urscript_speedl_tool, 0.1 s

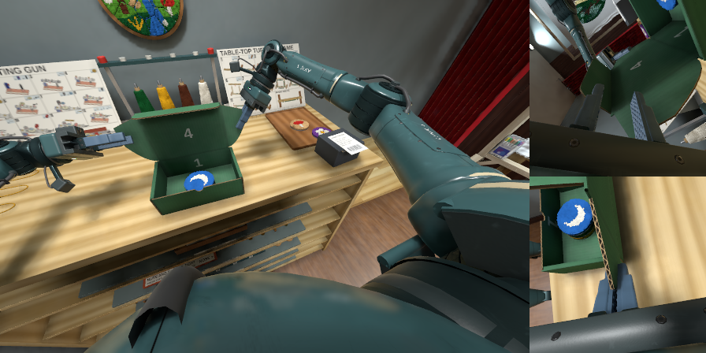R -80 282 511, -52 81 -26, -38 5 92, 2. L -352 247 375, 92 2 38, -30 65 70, 35. Base. Camera 428, 0 71 70, 100 0 0

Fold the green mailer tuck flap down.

speedl(in_tool([0.000, 0.000, 0.000, -0.04, -0.02, -0.03]), a=5) # right
rq_move(247) # right
speedl(in_tool([0.011, -0.019, -0.063, -0.33, 0.72, 0.61]), a=5) # left
rq_move(173) # left
set_base([0.000, 0.000, 0.00])
